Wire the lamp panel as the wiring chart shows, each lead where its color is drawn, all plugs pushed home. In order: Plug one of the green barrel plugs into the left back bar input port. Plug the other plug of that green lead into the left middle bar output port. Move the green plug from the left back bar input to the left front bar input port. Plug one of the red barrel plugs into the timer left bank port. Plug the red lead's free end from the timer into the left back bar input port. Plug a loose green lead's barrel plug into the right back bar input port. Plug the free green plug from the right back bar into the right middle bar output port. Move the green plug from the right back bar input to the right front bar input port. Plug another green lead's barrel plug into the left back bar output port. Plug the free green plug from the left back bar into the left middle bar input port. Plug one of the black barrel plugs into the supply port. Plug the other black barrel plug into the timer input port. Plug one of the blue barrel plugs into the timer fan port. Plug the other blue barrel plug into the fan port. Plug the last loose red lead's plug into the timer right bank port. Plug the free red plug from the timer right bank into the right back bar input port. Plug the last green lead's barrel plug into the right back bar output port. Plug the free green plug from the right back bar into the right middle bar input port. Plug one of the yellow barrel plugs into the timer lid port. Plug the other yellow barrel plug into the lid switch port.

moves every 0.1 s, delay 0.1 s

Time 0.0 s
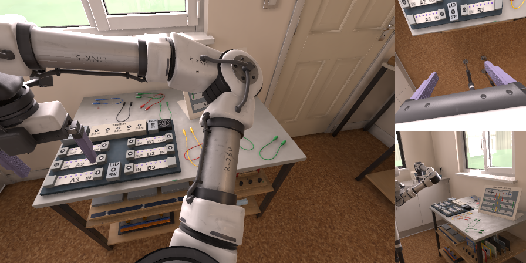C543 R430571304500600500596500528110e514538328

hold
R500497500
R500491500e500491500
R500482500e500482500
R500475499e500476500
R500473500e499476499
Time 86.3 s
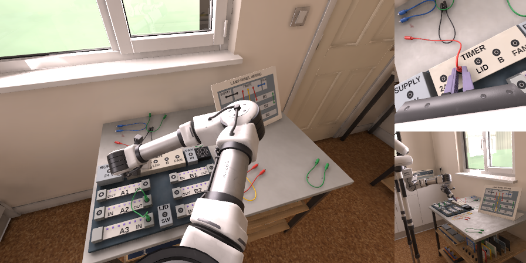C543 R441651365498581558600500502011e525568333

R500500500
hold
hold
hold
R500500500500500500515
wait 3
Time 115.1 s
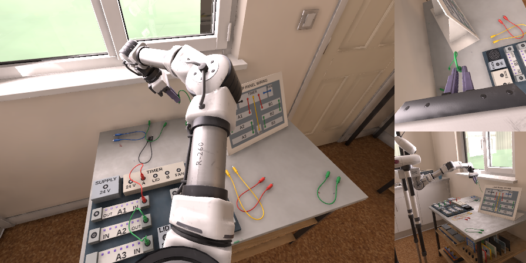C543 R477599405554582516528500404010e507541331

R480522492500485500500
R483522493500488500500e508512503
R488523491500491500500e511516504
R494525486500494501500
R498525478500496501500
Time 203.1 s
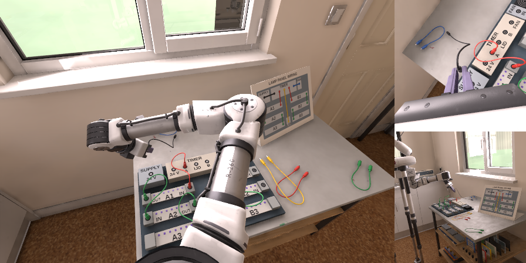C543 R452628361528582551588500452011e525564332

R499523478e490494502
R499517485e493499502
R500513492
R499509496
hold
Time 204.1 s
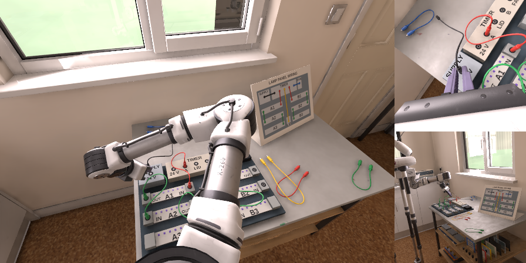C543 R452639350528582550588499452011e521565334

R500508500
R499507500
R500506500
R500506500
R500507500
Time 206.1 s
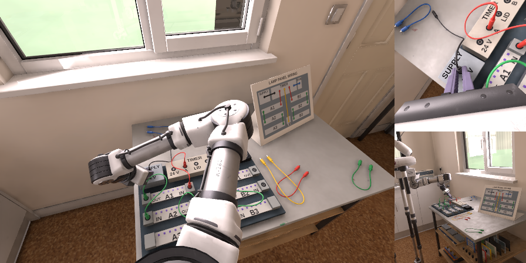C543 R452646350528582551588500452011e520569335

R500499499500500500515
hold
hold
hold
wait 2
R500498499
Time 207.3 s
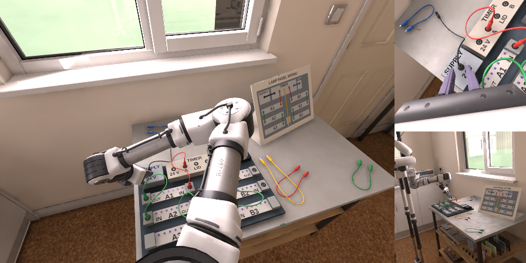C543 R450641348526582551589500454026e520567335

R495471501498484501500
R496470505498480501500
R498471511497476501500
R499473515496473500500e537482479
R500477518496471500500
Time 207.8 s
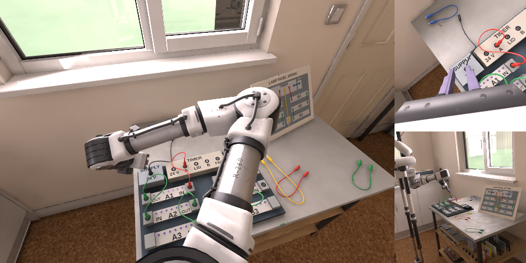C543 R448626350507585553599500487026e530557329

R500482521496470500500
R501488524496470500500
R502494526496470499500e526505484
R503499528497470499500
R504503530497470498500
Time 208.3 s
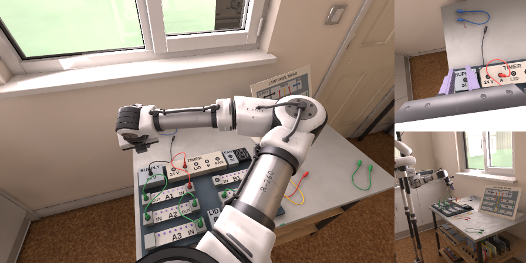C543 R449620362482588543592500538026e546556319

R504506531497470498500
R504506531497470497500
R505507529497470497500
R504509527498470497500e491518510
R505513525498470497500e489519511
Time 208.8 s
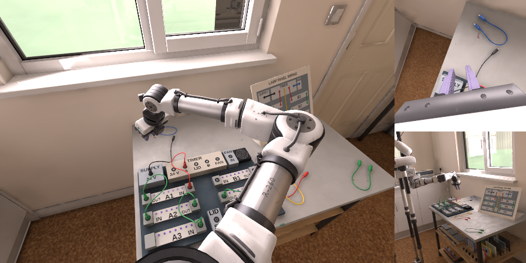C543 R451623378468592524560501580026e549564319

R504517521499470496500e485519513
R504522518499470496500e485521512
R503526514500470496500e482519513
R503527511500472496500
R503525507500476497500
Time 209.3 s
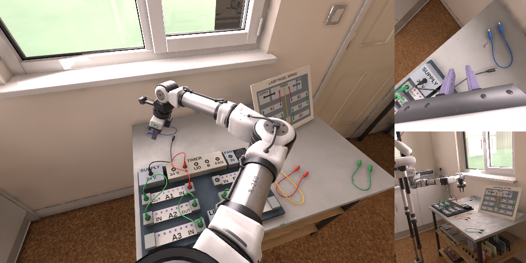C543 R453633387466594503511501599026e542574325

R503521505500481497500
R502516504501486498500
R501509503501491499500
R500504501
hold
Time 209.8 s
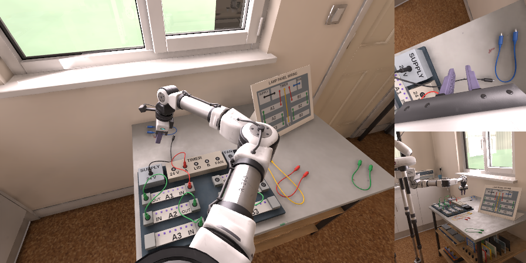C543 R454641389469595495484501599026e536581328

hold
hold
R503500501501495495500
R505500503502490491500
R507500505504485486500e481482510
R509500506506481482500e478477510
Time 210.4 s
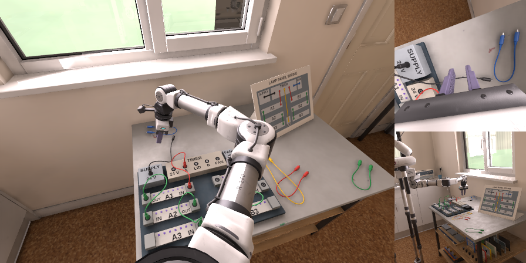C543 R455641390476597494478500598026e533579330

R510499508508478480500
R510499509509478481500
R510498510511478482500
R510498510512478482500
R509497510514478483500e492480501
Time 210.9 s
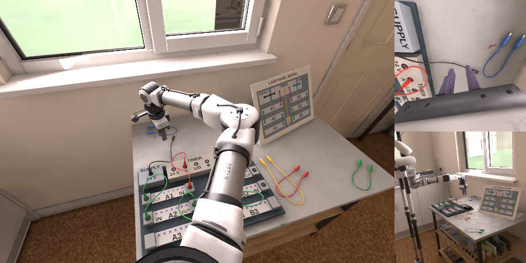C543 R460641394508599506444500583026e524570333

R508497511515478484500
R507497512516478486500
R506497512517478488500
R506496512518478489500
R505496512518479490500
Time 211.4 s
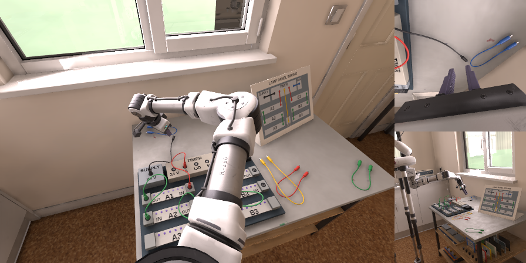C543 R463640400525588539416500555026e523561333

R504499511518481492500e510490494
R503504510516483494500
R503512509513486496500
R503520507510489498500
R503526506507492499500
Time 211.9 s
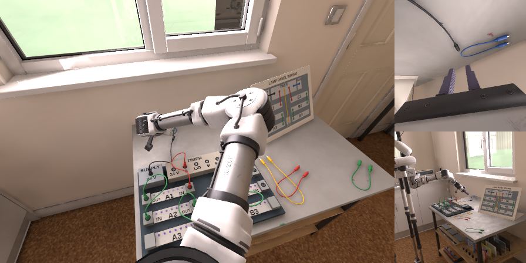C543 R465641406518569570403500525026e528559330

R502528505506494499500
R502524505505495499500
R502518503
R502509502502498500500
R500503501501499500500
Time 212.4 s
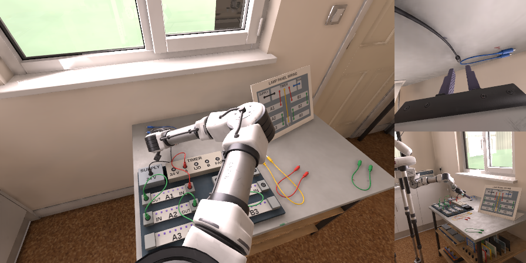C543 R467653408512562578401500515026e530568331

hold
hold
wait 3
R499500500
hold
hold
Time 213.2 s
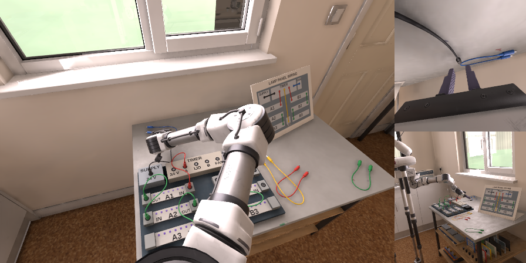C543 R467654409511561578401500514026e530569331

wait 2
R501502502
R501504503
R501505503
R500505503499501501500
R501505503
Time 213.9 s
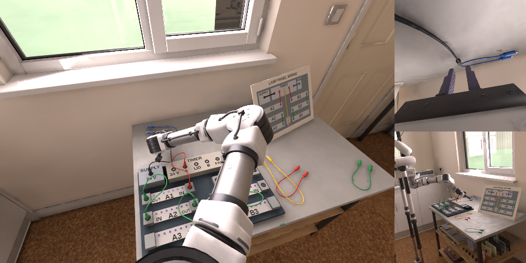C543 R467655410511561578401500514026e530570331

R501505504
R501505503
R501504503
R501505502
R500505502
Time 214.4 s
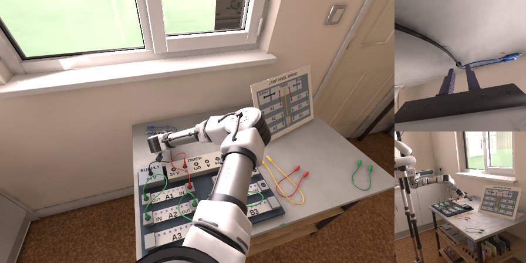C543 R467657411511562578401499515026e529572332

R500506502
R500505501
R500505500
R500504500
R500500500
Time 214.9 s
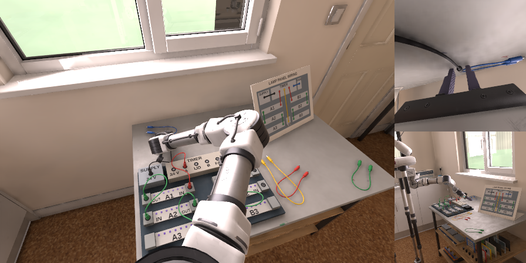C543 R467660412511562578401499515026e529574332

hold
hold
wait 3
R499500500500500500474
hold
hold
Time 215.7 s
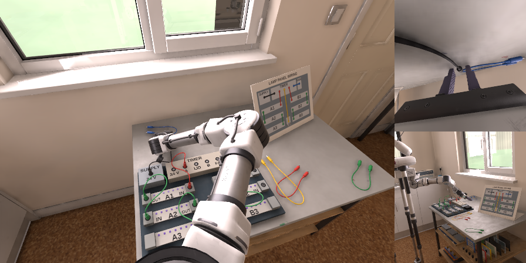C543 R467660412511562578401499515026e529574332

hold
hold
hold
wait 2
R500500500500500499500
hold
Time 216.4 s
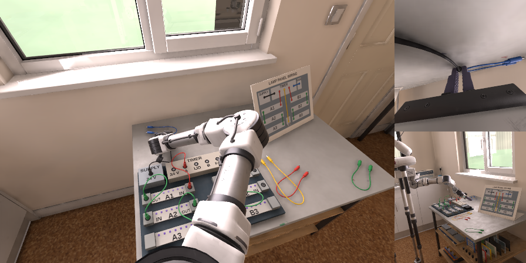C543 R467660412511562578401499515010e528574332

hold
R501497500
R502492499499500500500
R502487497497500501500
R501483494494500501500
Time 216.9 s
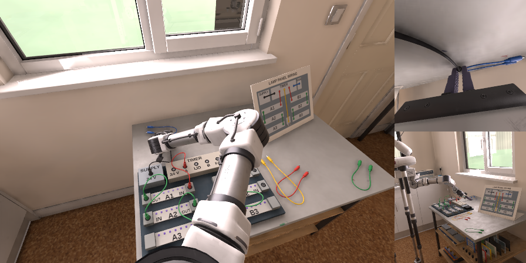C543 R468659412512562578401500515010e529573332

R502478491489501502500
R502473487484501502500
R502470483478501503500
R502469481474502504500
R502468480471502505500
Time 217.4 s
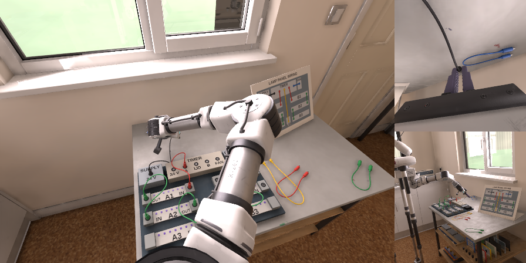C543 R468647406510578562401501516010e532560329

R502469477470502505500
R502472474469502506500
R502476470469502506500
R503482465469501506500
R503486462469501506500e501509502
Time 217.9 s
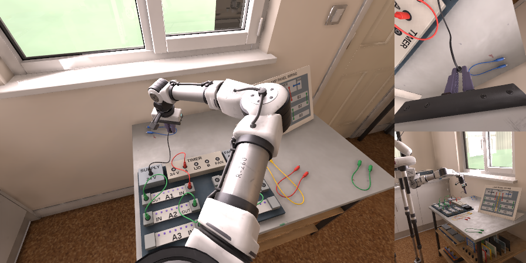C543 R469632394503599515402500519010e534553326

R505492458469502507500e503513502
R505496456469502506500e504515501
R506501456471502506500e506519501
R505502460473501505500e506522501
R505507466478501505500e507522500
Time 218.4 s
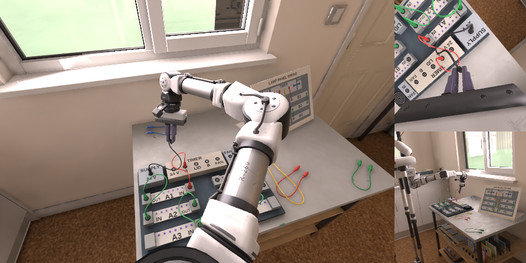C543 R471628373492593464402500522010e536560327

R504511472483501504500e506520500
R503516480488501502500e505517499
R502519486493501501500e503514500
R501521491
R501519494499500500500
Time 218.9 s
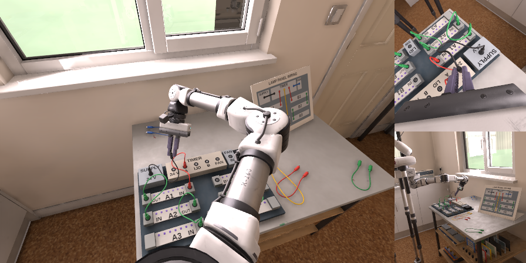C543 R473634360486579440403500523010e539569327

R501514496
R501510498
R501505499
R500502500
hold
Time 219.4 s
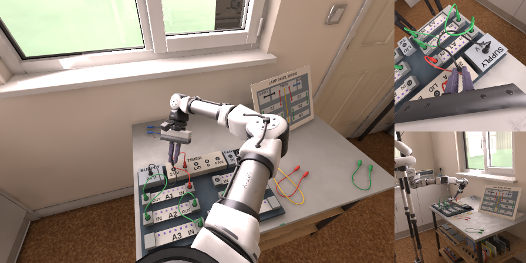C543 R474640358486578439403500523010e540573326

hold
R497503497
R495506494
R495509494
R497509497
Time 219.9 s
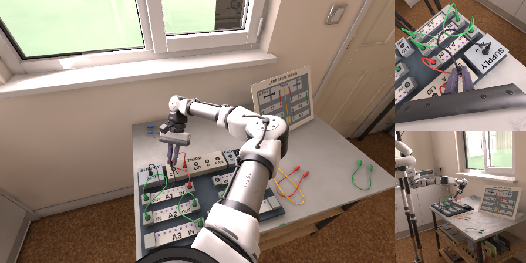C543 R472642356486578440403500523010e540573326

R498508498e500501502
R499506500
R501503502
R503501503
R506500505
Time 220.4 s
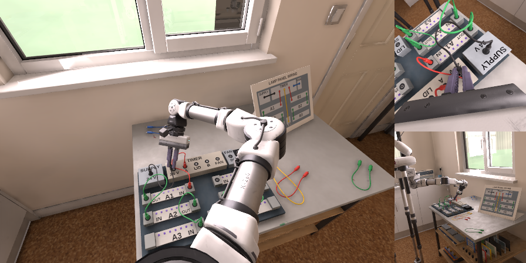C543 R472645356486578440403500523010e539575327

R508500508
R509500510
R509500510
R509500509
R507500507
